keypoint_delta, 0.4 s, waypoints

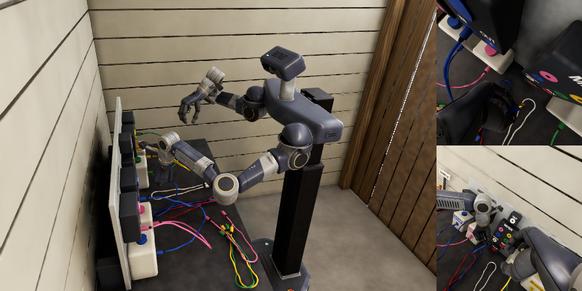R -118 608 1254, -11 96 -26, -87 -22 -45, 23, tips 15 27 124, 23 66 125, 7 66 125, -10 40 66, -21 40 59. L -244 819 1114, -14 69 71, 17 -69 70, 9, tips 15 -36 124, 24 -61 125, 6 -59 125, -10 -43 56, -22 -42 51. Base. Camera 1014, 1 51 86, 100 -2 0

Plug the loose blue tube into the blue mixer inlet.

R500500499500500502500500502t500500500i500500500m500500500r500500500l501500499 L506509504448490490458480505t501487496i499508497m500505498r500500500l501501501 B500499500
